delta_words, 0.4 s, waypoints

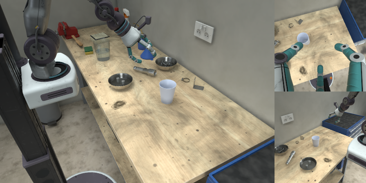R 28 351 743, 63 77 10, -24 32 -92, 75, tips 0 -48 123, 37 21 123, -37 21 123. Camera 711, -2 58 81, 100 3 0

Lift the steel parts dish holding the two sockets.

R left 16 down 90 away 86 tipaway 2 ccw 12 close 29t500513500i486492500m514492500
